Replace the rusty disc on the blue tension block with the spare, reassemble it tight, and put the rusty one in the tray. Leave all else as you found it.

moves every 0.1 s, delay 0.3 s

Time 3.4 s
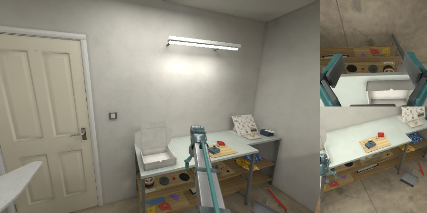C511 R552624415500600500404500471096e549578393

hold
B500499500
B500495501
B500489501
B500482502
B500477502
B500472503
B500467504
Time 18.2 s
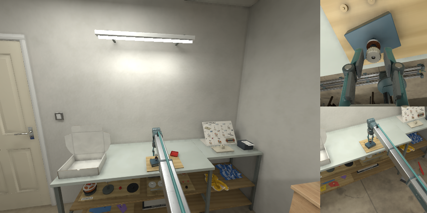C511 R491665513500600500600500496034e496612488

R500500500500562500500
R500500500500567500500
R500500500500568500500
R500500500500568500500
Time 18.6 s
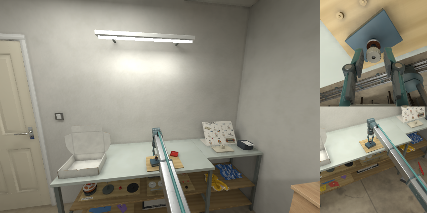C511 R492665513500600500594500465034e496612488

R500500500500569500500
R500500500500569500500
R500500500500569500500
R500500500500568500500
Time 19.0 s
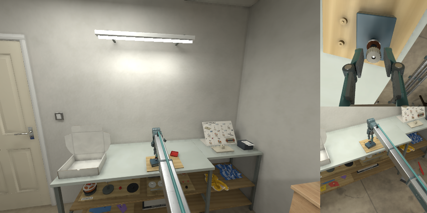C511 R492665513500600500539500408034e496612488

R500500500500568500500
R500500500500568501500
R500500500500568501500
R500500500500569501500
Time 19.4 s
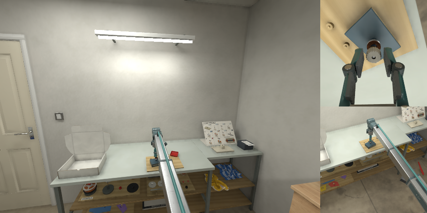C511 R492665513500600501459501409034e496612488

R500500500499569500500
R500500500499569500500
R500500500500568500500
R500500500500568500500
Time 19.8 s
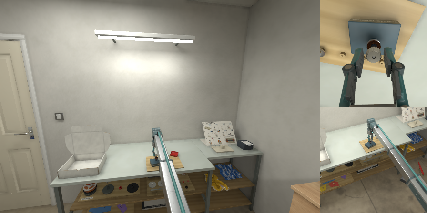C511 R491665513500600501406500467034e496612488

R500500500500568500500
R500500500500568500500
R500500500500569500500
R500500500500569500500
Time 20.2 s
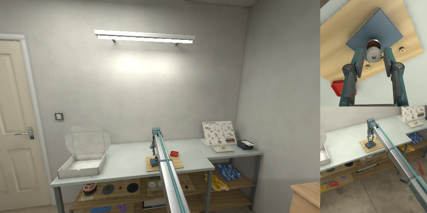C511 R492665513500600500411500546034e496612488

R500500500500569500500
R500500500500568500500
R500500500500568500500
R500500500500568500500
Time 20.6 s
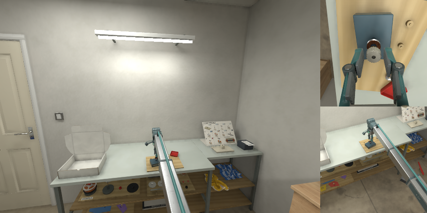C511 R492665513500600500474500597034e496612488

R500500500500569500500
R500500500500566500500
R500500500500551500500
R500500500500534500465
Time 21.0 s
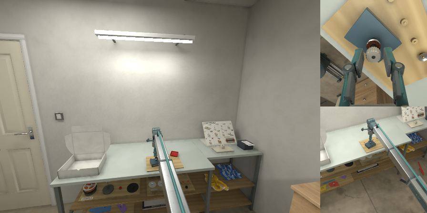C511 R492665513500600500552500585034e496612488

R500500500500519500500
R500500500500510500500
hold
hold
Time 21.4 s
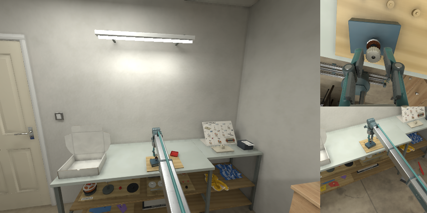C511 R492665513500600500590500543031e496612488

hold
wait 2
R500500500501477500500
R500500500501454500500
R500500500500438500500
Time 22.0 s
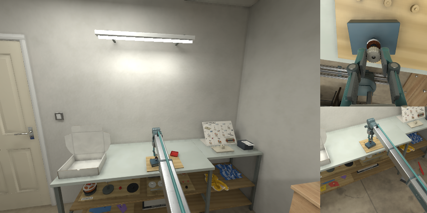C511 R492665513500600500593500537024e496612488

R500500500500433500500
R500500500500432500500
R500500500500431500500
R500500500500431500500
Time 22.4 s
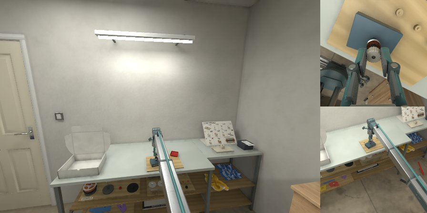C511 R491665513500600500562500578024e496612488

R500500500500431500500
R500500500500431500500
R500500500500431500500
R500500500500431500500
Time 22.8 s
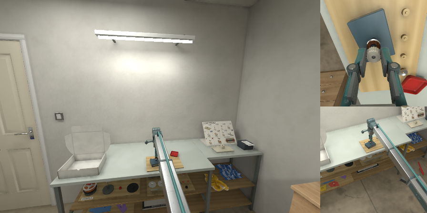C511 R492665513500600500485500599024e496612488

R500500500500431500500
R500500500500431500500
R500500500500431500500
R500500500500432500500
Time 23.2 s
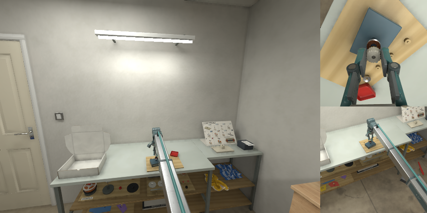C511 R492665513500600500417500556024e496611488

R500500500500432500500
R500500500500431500500
R500500500500431500500
R500500500500431500500
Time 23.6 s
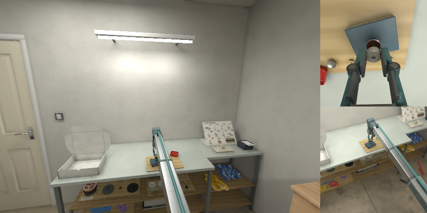C511 R491665513500600500403500478024e496611488

R500500500500431500500
R500500500500431500500
R500500500500431500500
R500500500500431500500
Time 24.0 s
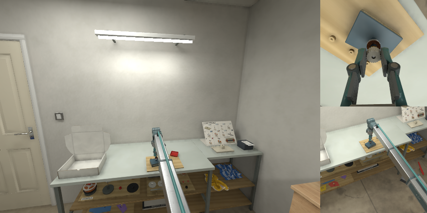C511 R491665513500600500450500413024e495611488

R500500500500431500500
R500500500500431500500
R500500500500432500500
R500500500500432500500
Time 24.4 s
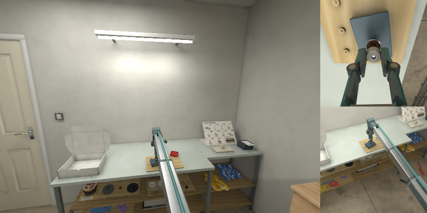C511 R491665513500600500530500405024e495611488

R500500500500434500500
R500500500500448500500
R500500500500465500510
R500500500500482500500
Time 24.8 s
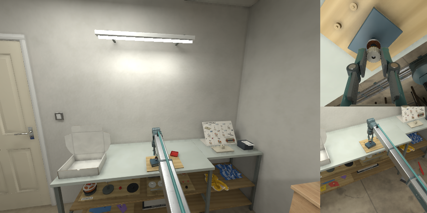C511 R491665513500600500590500456024e496611488

hold
hold
hold
hold
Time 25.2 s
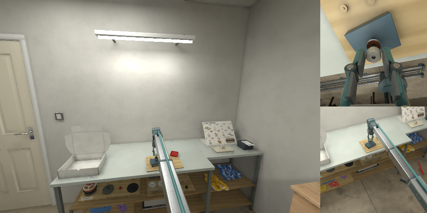C511 R491665513500600500600500496034e496611488

R500500500500523500500
R500500500500546500500
R500500500500563500500
R500500500500567500500
R500500500500568500500
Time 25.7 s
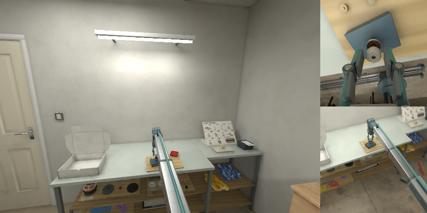C511 R491665513500600500600500491034e496611488

R500500500500568500500
R500501500500568500500
R500501500500569500500
R500500500500569500500
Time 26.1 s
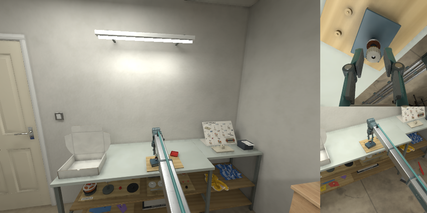C511 R491665513500600500565500424034e496611488

R500500500500569500500
R500500500500568500500
R500500500500568500500
R500500500500568501500
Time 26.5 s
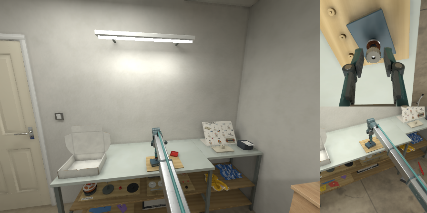C511 R491665513500600500489500401034e496612488

R500500500500569501500
R500500500500569500500
R500500500500568500500
R500500500500568500500
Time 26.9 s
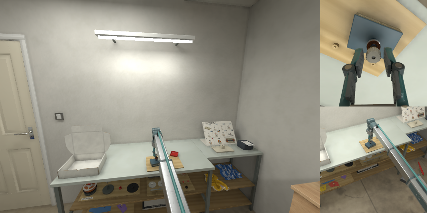C511 R491665513500600500420500440034e496611488

R500500500500568500500
R500500500500569500500
R500500500500569500500
R500500500500569500500
